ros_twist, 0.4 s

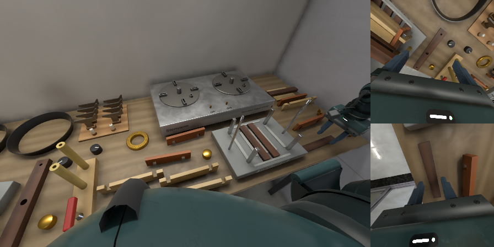R 258 -672 856, 0 0 -100, 100 3 0, 43. L 451 430 1038, 0 0 -100, 32 -95 0, 110. Base. Head -18 48. Camera 104 -24 1317, 64 -21 -74, -31 -95 0

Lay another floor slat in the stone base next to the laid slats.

right_twist: {linear: {x: -0.001, y: 0.000, z: -0.080}, angular: {x: 0.00, y: 0.00, z: 0.00}}
right_gripper: {position: 0.043}
left_twist: {linear: {x: 0.000, y: 0.000, z: 0.000}, angular: {x: 0.00, y: 0.00, z: 0.00}}
left_gripper: {position: 0.110}
cmd_vel: {linear: {x: 0.000, y: 0.000}, angular: {z: 0.000}}
head: {pan: 0.00, tilt: 0.00}
